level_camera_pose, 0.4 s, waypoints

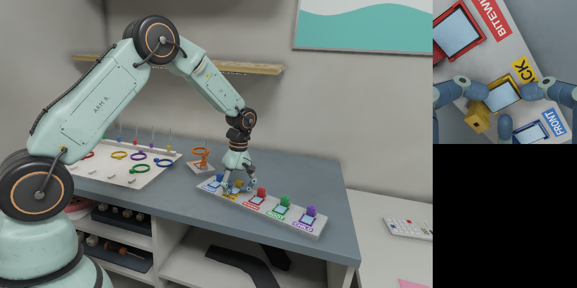R 78 462 791, -3 100 -4, -99 -2 11, 39, tips 0 -28 133, 24 13 132, -24 14 133. Base. Camera 487, 1 35 94, 100 -4 0
R520615448497600496401498511039t500500500i500500500m500500500 B500500500

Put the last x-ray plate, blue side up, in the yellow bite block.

R521615449498600496401499511015t500513500i490495500m511493499 B499500500
